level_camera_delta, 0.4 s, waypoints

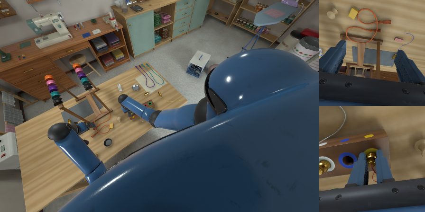R -254 866 397, 0 100 0, -85 0 -53, 19. L -459 653 178, -20 94 28, -81 0 -58, 94. Camera 937, 0 88 47, 100 0 0

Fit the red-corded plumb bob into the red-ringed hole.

R504436502500500500481 L500500500
